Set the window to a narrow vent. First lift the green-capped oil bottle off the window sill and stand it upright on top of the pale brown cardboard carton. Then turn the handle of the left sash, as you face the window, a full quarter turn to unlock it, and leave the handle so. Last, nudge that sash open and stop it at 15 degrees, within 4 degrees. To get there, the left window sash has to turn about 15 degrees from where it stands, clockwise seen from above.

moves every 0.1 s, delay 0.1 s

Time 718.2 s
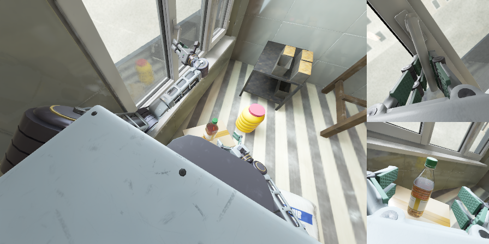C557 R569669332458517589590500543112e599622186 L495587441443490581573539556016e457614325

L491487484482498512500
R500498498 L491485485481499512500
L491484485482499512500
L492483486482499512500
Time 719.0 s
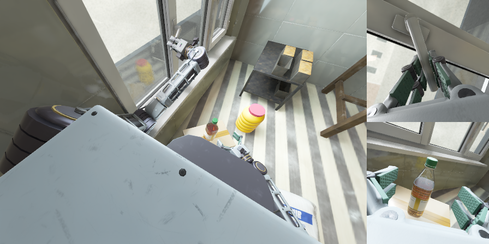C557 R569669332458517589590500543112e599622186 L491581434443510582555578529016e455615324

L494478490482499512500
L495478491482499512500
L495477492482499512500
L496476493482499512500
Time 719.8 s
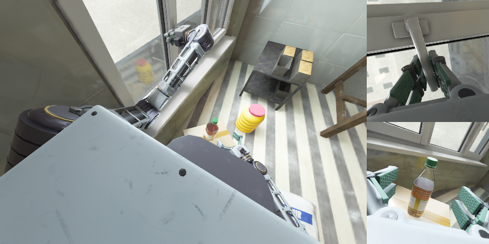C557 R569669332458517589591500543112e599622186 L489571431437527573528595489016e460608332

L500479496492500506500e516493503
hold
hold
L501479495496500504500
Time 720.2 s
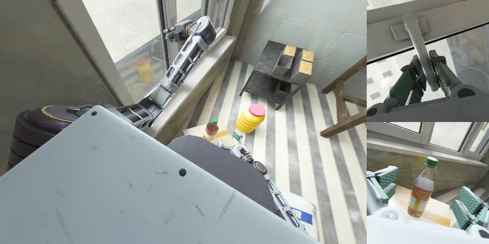C557 R569669331458517589591500543112e599622185 L488569430435530570522595479017e464606332

hold
hold
R500497497
hold
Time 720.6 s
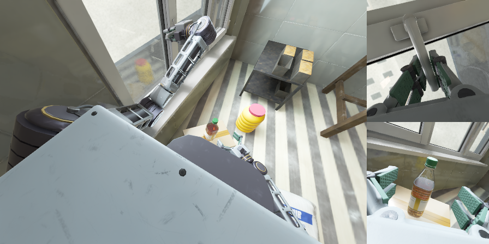C557 R569669331458517589591500543112e599622185 L488569430435530569521595479018e464606332

hold
R501498498
hold
L502480495498500502500
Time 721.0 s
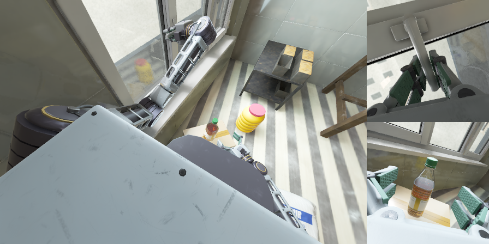C557 R569669331458517589591500543112e599622184 L488569430435530569521595479018e464606332

L505483492500501501500
L510486488501503500500
L516488483501506500500
L520490479502508500500
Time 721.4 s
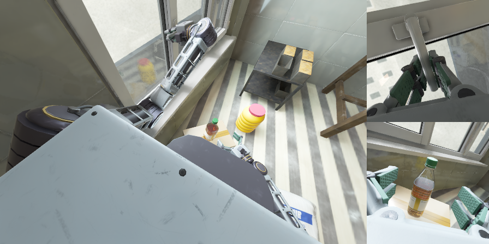C557 R569669331458517589590500543112e599622185 L490569428437529572523596481016e464607331

L521491477501508500500
L519490477500508500500
L518490477500508500500
L517490477500507500500
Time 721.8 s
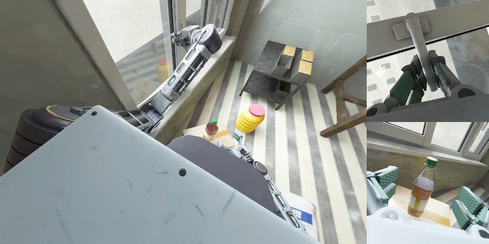C557 R569669331458517589590500543112e599622185 L498569421446528579521596480016e464611327

L516490477500507500500
L514490478500506500500
L509490483500505500500
L504490488
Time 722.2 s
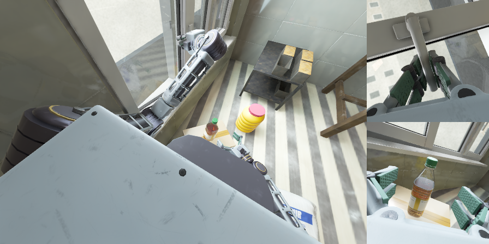C557 R569669331458517589590500543112e599622185 L505569413455529584519596478016e464614324

L500490493
hold
hold
hold
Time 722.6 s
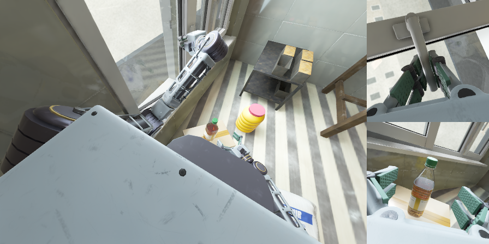C557 R569669331458517589590500543112e599622185 L506569412456529585519596478016e463615323

L498496496500500500532
hold
L499498496
hold
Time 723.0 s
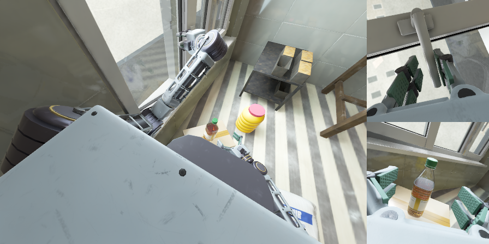C557 R569669332458517589590500543112e599622187 L505567412455527585519596479043e464615324

R500499501
L501504500
L500501499
hold
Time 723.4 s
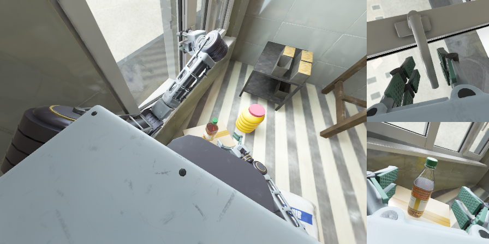C557 R569669332458517589591500542112e599622187 L506568413456528585518596478048e464615324

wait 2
L500499497
L503497493
L507496487e508502495
L510495480e519506485
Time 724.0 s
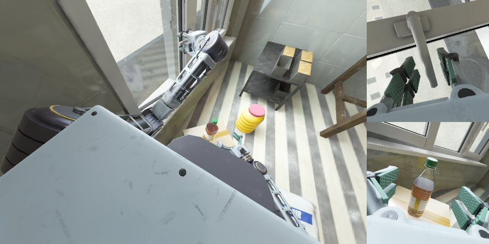C557 R569669332458517589590500543112e599622187 L506568411456529585519596478048e464615324

L513493474500500501540e529510476
L516492469500500500540e534510470
L517492468500500500540e535507468
R500498500 L516493470500499500540e532505468
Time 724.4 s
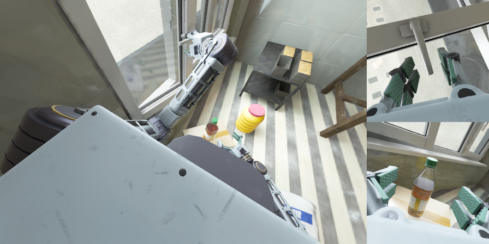C557 R569669332458517589590500543112e599622187 L512566401456529585518596477056e475619314

L513494473501499500539e523502477
L509495480
L505496488
hold
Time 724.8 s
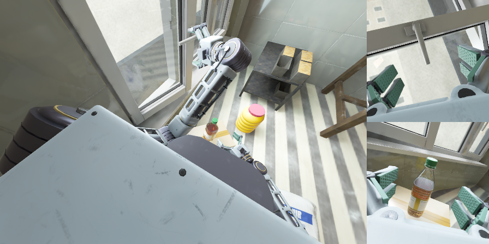C557 R569669333458517589590500543112e599622187 L518564390456528585518596478112e484620304

hold
hold
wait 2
L498499500
hold
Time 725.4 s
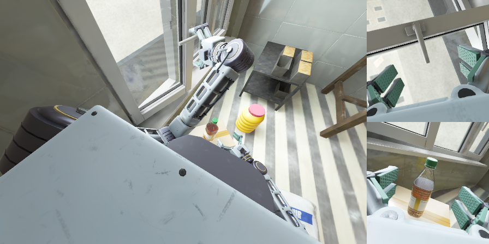C557 R569669332458517589590500543112e599622187 L518564389455528585518596478112e485620304

hold
hold
hold
hold
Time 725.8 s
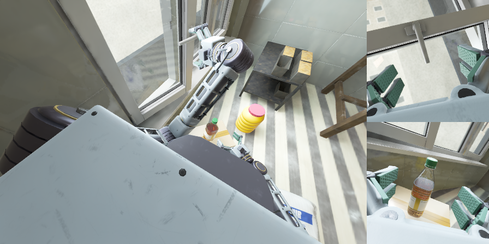C557 R569669332458517589590500543112e599622187 L518564389455528585518596478112e484620304

hold
hold
hold
hold
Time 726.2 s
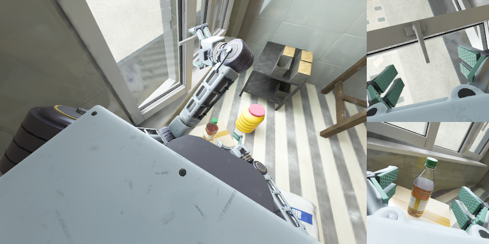C557 R569669332458517589590500543112e599622187 L518564389455528585518596478112e484620304

done
